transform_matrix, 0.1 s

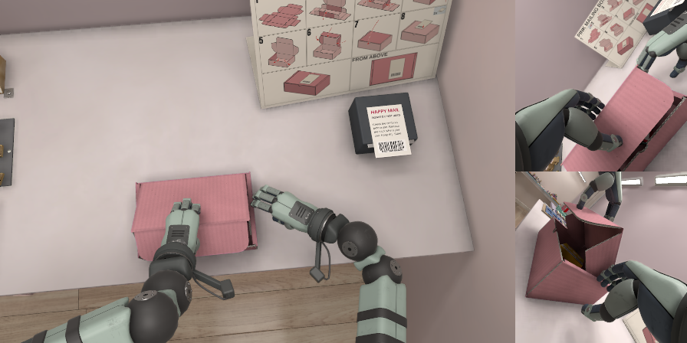R 670 -47 868, 16 50 -85, 37 77 52, 45, tips 12 11 104, 18 69 105, 4 68 105, -11 68 102. L 604 82 955, 11 1 -99, -99 -12 -11, 52, tips 12 -7 105, 18 -72 105, 3 -72 105, -10 -69 103. Base. Camera 502 -41 1785, 26 2 -97, 12 -99 1
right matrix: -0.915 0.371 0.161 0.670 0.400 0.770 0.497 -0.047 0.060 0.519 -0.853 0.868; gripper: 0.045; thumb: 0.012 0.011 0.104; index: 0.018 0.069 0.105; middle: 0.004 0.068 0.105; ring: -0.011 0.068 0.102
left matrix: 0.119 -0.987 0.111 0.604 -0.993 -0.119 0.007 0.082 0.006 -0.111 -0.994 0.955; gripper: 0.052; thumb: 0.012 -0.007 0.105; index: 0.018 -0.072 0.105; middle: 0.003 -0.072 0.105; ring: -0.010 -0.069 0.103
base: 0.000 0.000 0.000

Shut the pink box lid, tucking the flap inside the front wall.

right matrix: -0.915 0.375 0.152 0.669 0.399 0.778 0.486 -0.046 0.064 0.505 -0.861 0.862; gripper: 0.041; thumb: 0.013 0.011 0.104; index: 0.018 0.061 0.105
left matrix: 0.119 -0.973 0.196 0.605 -0.993 -0.117 0.018 0.082 0.005 -0.197 -0.980 0.949; gripper: 0.035; thumb: 0.013 -0.012 0.105; index: 0.018 -0.066 0.105; middle: 0.003 -0.068 0.105; ring: -0.010 -0.066 0.103
